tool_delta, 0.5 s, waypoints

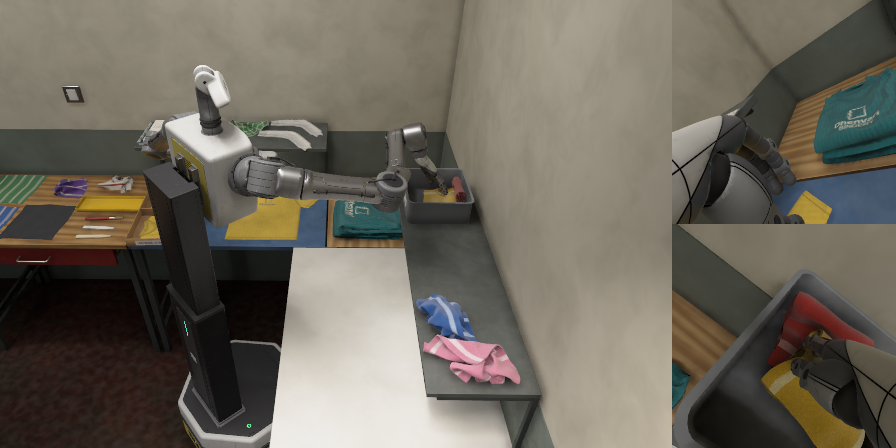R 316 1093 1687, -35 94 0, 94 35 0, 40, tips 30 105 101, 29 155 104, 5 165 110, -19 157 105. L -264 1228 1982, 22 97 13, -84 25 -49, 28, tips 15 -29 134, 25 -73 136, 6 -73 135, -11 -73 131. Base. Camera 1485, 0 61 80, 100 0 0

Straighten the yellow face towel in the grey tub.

R497516481502500500501t500500500m500501499r499499501 L500501500500500500501t500500500i500499500m500500500r500501500 B500500500
